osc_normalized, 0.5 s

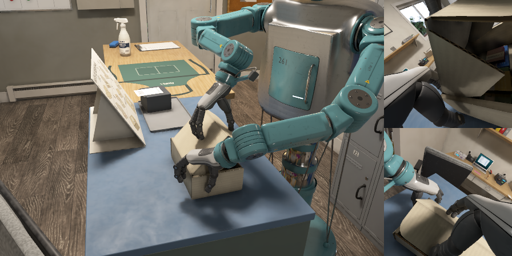R 527 81 1001, -6 24 -97, 96 -26 -12, 79, tips 15 0 124, 21 93 125, 4 96 125. L 637 141 903, 8 -20 -98, -51 83 -22, 62, tips 16 -8 125, 21 -85 126, 4 -85 126. Base. Camera 1042 739 1430, -49 -75 -45, -83 55 0

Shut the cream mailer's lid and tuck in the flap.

[0.023, -0.005, -0.086, -0.041, -0.113, -0.014, -0.61, 0.000, 0.000, 0.000, 0.000, 0.000, 0.000, 0.000, 0.000, 0.000, -0.023, 0.009, 0.002, 0.000, 0.000, 0.000, -0.29, 0.000, 0.000, 0.000, 0.000, 0.000, 0.000, 0.000, 0.000, 0.000, 0.000, 0.000, 0.000]
